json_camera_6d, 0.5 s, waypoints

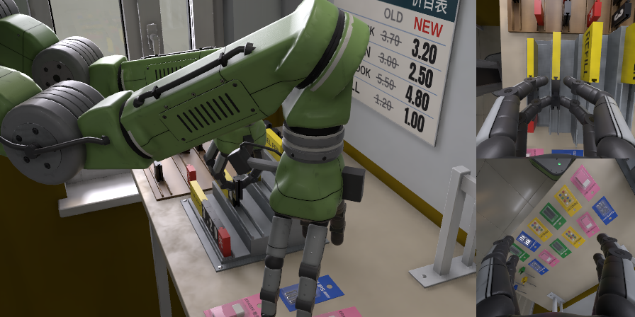R 77 124 577, 2 89 46, 39 -43 81, 126, tips 18 -74 147, 18 74 147, -18 74 147, -18 -74 147. L -7 36 980, -9 72 69, 94 -18 30, 23, tips 19 19 147, 18 -20 146, -18 -12 145, -18 13 145. Base. Camera 1429, -2 -89 -46
{"right": {"position": [0.077, 0.124, 0.577], "rotation": [-0.922, -0.161, 0.353, 0.388, -0.433, 0.814], "gripper": 0.126, "thumb": [0.018, -0.074, 0.147], "index": [0.018, 0.074, 0.147], "middle": [-0.018, 0.074, 0.147], "ring": [-0.018, -0.074, 0.147]}, "left": {"position": [-0.007, 0.036, 0.980], "rotation": [-0.339, -0.671, 0.660, 0.937, -0.176, 0.302], "gripper": 0.023, "thumb": [0.019, 0.019, 0.147], "index": [0.018, -0.020, 0.146], "middle": [-0.018, -0.012, 0.145], "ring": [-0.018, 0.013, 0.145]}, "base": [0.000, 0.000, 0.000]}

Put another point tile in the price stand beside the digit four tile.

{"right": {"position": [0.077, 0.124, 0.577], "rotation": [-0.924, -0.154, 0.349, 0.381, -0.430, 0.818], "gripper": 0.126, "thumb": [0.018, -0.074, 0.147], "index": [0.018, 0.074, 0.147], "middle": [-0.018, 0.074, 0.147], "ring": [-0.018, -0.074, 0.147]}, "left": {"position": [-0.008, 0.048, 0.987], "rotation": [-0.338, -0.669, 0.662, 0.938, -0.180, 0.297], "gripper": 0.023, "thumb": [0.019, 0.019, 0.147], "index": [0.018, -0.020, 0.146], "middle": [-0.018, 0.004, 0.137], "ring": [-0.018, -0.003, 0.137]}, "base": [0.000, -0.001, 0.000]}
